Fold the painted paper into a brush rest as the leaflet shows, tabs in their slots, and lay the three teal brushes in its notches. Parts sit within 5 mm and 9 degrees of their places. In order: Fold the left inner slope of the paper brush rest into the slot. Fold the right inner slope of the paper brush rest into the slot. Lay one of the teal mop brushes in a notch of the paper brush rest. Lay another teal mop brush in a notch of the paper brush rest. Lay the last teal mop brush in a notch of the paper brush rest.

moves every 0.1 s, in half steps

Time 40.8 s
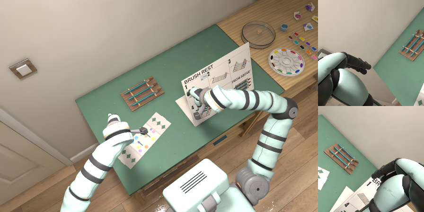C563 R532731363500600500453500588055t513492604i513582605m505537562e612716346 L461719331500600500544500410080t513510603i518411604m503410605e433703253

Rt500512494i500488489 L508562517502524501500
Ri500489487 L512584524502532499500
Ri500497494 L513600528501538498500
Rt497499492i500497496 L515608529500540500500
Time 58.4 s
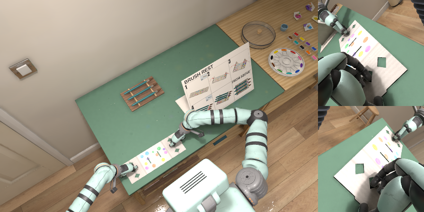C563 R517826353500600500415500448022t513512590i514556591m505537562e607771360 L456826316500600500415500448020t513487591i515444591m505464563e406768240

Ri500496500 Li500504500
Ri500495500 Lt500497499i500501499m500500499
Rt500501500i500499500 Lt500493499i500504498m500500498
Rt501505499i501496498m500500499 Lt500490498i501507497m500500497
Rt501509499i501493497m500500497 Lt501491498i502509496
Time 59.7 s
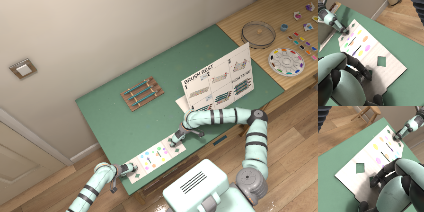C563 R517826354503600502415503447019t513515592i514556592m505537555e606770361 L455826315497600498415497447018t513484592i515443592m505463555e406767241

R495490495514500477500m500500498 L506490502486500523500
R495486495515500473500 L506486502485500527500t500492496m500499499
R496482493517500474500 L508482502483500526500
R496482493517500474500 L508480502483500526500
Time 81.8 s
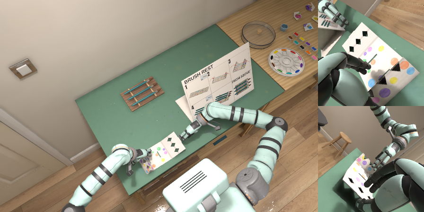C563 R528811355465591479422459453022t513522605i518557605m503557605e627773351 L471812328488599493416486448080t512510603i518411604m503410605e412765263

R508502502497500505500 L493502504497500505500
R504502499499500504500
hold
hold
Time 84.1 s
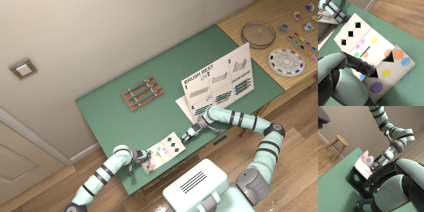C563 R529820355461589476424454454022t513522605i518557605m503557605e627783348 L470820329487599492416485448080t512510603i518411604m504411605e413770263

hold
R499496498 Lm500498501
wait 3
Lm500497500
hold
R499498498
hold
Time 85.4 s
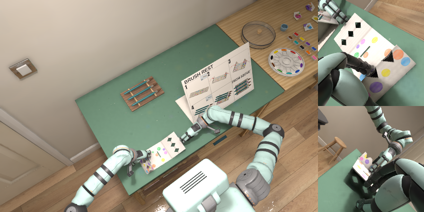C563 R528819354458587474426451455022t513522605i518557605m504556605e627785347 L470820329487599492416485448080t512510603i518411604m503411605e413770263

R490484491e492512500 Lm500496501
R490482491
R488482491
R484482490m500504502
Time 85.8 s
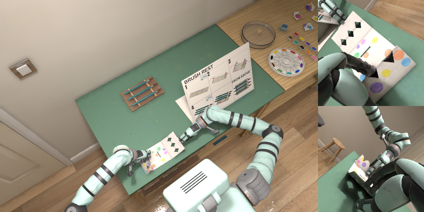C563 R526816353457587474426450455021t513522605i518556605m504554604e626786348 L470820329487599492416485448080t512510603i518411604m503411606e413770263

R481482487m500505502 Lm500495499
R477486484m500505502
R474488483m500504501
R475492483
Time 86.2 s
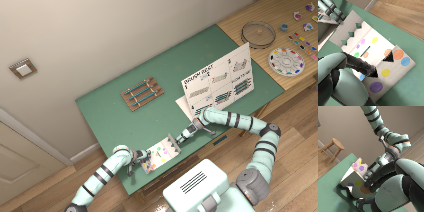C563 R521813350457587474426450455023t513522605i518557605m504558606e623786349 L470820329487599492416485448080t512510603i518411604m503411605e413770263

R479496486 Lm500495499
R481498487
R481498487m500499500
R481502487
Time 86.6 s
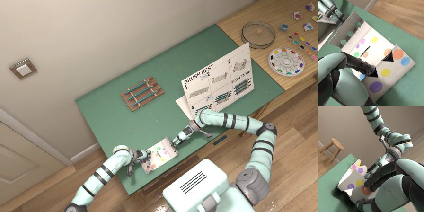C563 R516813347457587474426450455024t513522605i518557605m504559606e620787351 L470820329487599492416485448080t512510603i518411604m504410605e413770263

R481506487
R484508490m500499500
R491510494
R499514498 Lm500495500
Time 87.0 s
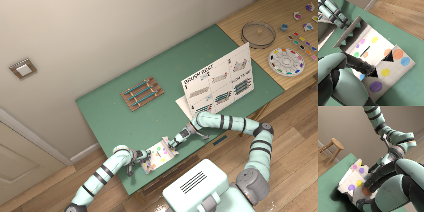C563 R513815345457587474426450455023t513522605i518557605m504557606e617789351 L470820329487599492416485448080t512510603i518411604m504410605e413770263

R504518499m500499500
R502518499
R499514498
R497506497
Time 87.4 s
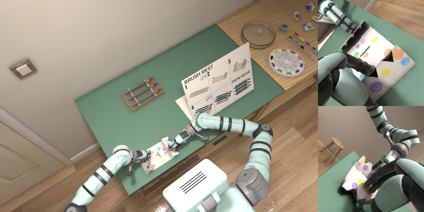C563 R513819345457587474426450455022t513522605i518557605m504557606e617791350 L470820329487599492416485448080t512510603i518411604m503410605e413770263

R497498497
R495490497m499500499
R493484494501500496500
R489482493504500493500
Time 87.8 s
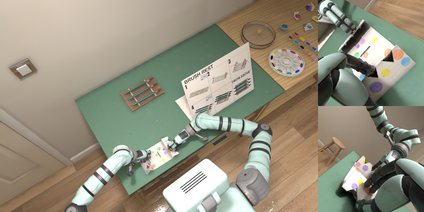C563 R512818344458587475425451455024t513520605i518557605m503556605e616790351 L470820329487599492416485448080t512510603i518411604m503411605e413770263

R487482493507500489500t500502499m500501500
R486482490507500487500t500503499e479464523
R485482488508500486500t500504499
R483484487511500480500
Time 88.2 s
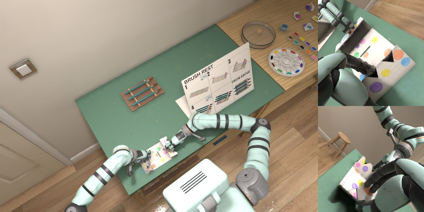C563 R509814343467592480421461452025t513520605i518557605m503557605e612783356 L470820329487599492416485448080t512510603i518411604m503411605e413770263

R481486487514500479500t500505499i500499500
R479488486514500477500i500498500m501499500
R479492486514500477500
R477498486514500479500
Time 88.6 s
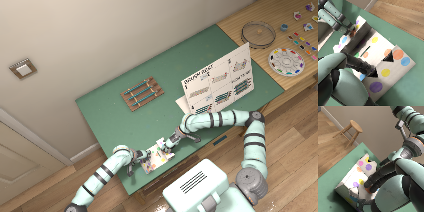C563 R505813340484598490416481449021t513522604i518555605m504556605e603774361 L470820329487599492416485448080t512510603i518411604m503410605e413770263

R479502486513500481500t500503500
R479504486510500484500i500499500
R481504487510500486500
R488506491507500489500m500499500
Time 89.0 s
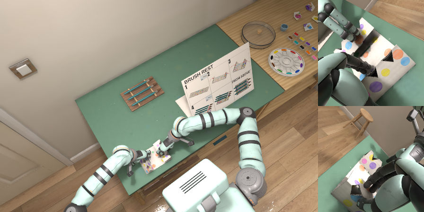C563 R501814338497600498415497448019t513524604i518554605m504556605e593769364 L470820329487599492416485448080t512510603i518411604m504410605e413770263

R493508494503500495500
R495508495 Lm500495500
R495504497
R499502498500500500500t501500500
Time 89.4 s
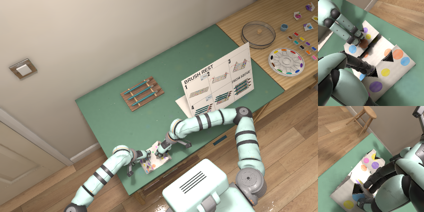C563 R499816337500600500415500448018t513524604i518554605m504555605e590770364 L470820329487599492416485448080t512510603i518411604m504410605e413770263

R501500498
hold
Ri500501500
hold
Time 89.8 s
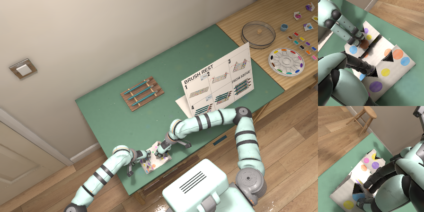C563 R499816337500600500415500448018t513524604i518554605m504555605e589770364 L470820329487599492416485448080t512510603i518411604m504410605e413770263

hold
hold
R502500501
hold
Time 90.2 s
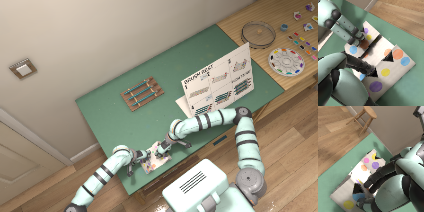C563 R499816337500600500415500448019t513524604i518555605m504555605e590770364 L470820329487599492416485448080t512510603i518411604m504410605e413770263

hold
hold
Lm500496499
Rt499500500
hold
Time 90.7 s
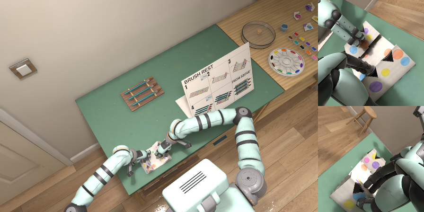C563 R499816337500600500415500448019t513524604i518555605m504555605e590770364 L470820329487599492416485448080t512510603i518411604m504410605e413770263

hold
R502502499
R502506499
R502508499
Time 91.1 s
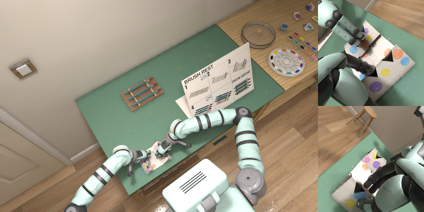C563 R499817337500600500415500448019t512524604i518555605m504555605e590770364 L470820329487599492416485448080t512510603i518411604m503410605e413770263

R502506499
R502504499 Lm500496500
R504502501
R506502502t501500500
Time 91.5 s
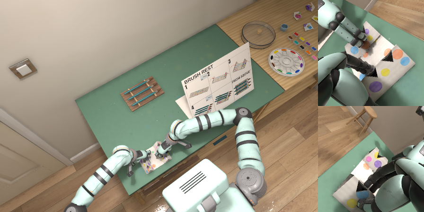C563 R500818337500600500415500448020t512523604i518556605m504556605e590771364 L470820329487599492416485448080t512510603i518411604m503410605e413770263

R506504502
R506502502
R505502503 Lm500497501
R505502503t500501500 Lm500499501
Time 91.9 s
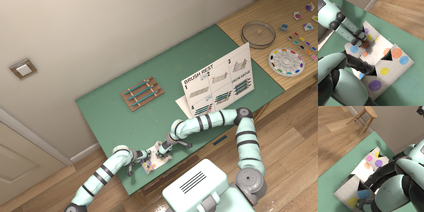C563 R500819337500600500415500448021t513523604i518556605m504556605e591771363 L470820329487599492416485448080t512510603i518411604m504408605e413770263

hold
R502498501 Lm500501501
R501496498
R499488498 Lm500502501
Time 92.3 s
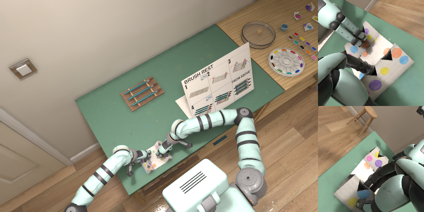C563 R501818337500600500415500448021t513522604i518556605m504556605e591771363 L470820329487599492416485448080t512510603i518411604m504408605e413770263

R499478498
R501482498t500499500i500501500m500501500 Lm499502500
Rt500499500 Lm499503500
R500496500 Lm499503501
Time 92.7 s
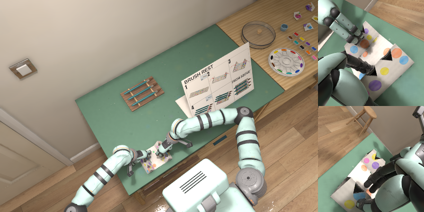C563 R500816337500600500415500448022t513522604i518556605m504556605e591769364 L470820329487599492416485448080t512510603i518411604m503408604e413770263

hold
R501498498 L499504498497500503500m500504501
Lm500504501
hold
Lm500505502
hold
Lm500506502
hold
hold
Lm500507502
hold
hold
Lm500508502
hold
hold
Lm500508502
Lm500509502
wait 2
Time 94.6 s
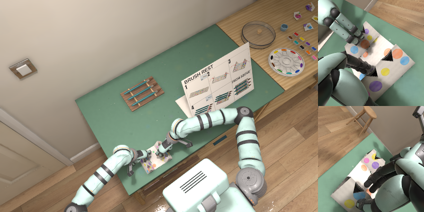C563 R500816337500600500415500448022t513522604i518557605m504556605e591769364 L471820329487599492416485448080t512510603i518411604m503410605e413770264

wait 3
Lm500509501
hold
hold
Lm500506502
